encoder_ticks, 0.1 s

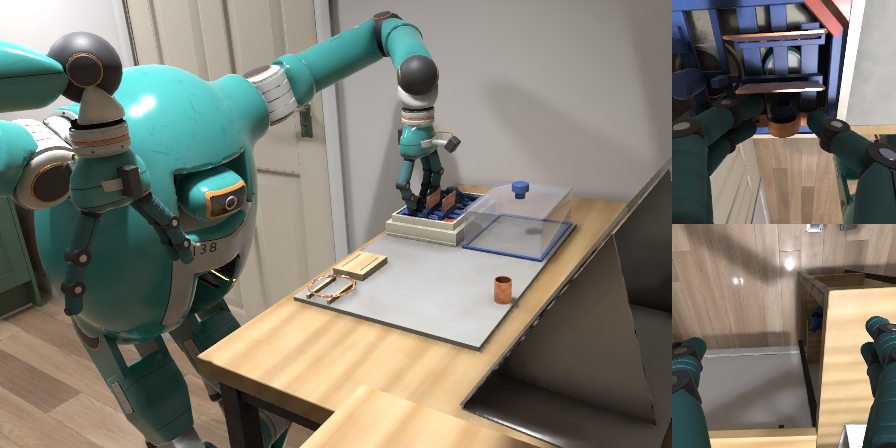R joints -4 114 49 133 -61 89 147, 311 -295 161, 0 0 -100, 0 100 0, 126, tips 0 -75 146, 12 74 147, -12 74 147. L joints 119 98 -96 130 -78 81 -41, 371 312 73, -4 5 -100, -10 -99 -4, 38, tips 0 28 145, 12 -24 146, -12 -31 147. Torso joints 416. Base. Camera 878 -652 437, -56 75 -35, 82 57 -8
2002,3344,2602,3559,1359,3062,3716,126,0,-75,146,12,74,147,-12,74,147,3402,3164,960,3532,1157,2971,1581,38,0,28,145,12,-24,146,-12,-31,147,416,0,0,2048

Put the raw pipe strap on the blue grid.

2002,3344,2602,3559,1359,3062,3716,126,0,-75,146,12,74,147,-12,74,147,3395,3162,957,3534,1150,2964,1583,23,0,21,143,12,-24,146,-12,-23,146,416,0,0,2048
